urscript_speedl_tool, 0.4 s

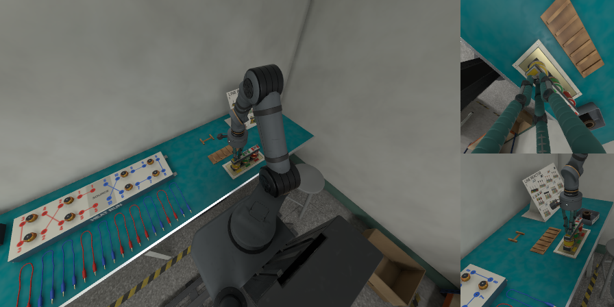R 35 711 527, 0 100 1, -59 -1 81, 16. Camera 828, 0 79 61, 100 0 0

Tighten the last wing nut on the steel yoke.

speedl(in_tool([-0.001, 0.000, 0.000, 0.00, -0.01, 0.04]), a=5)
rq_move(255)
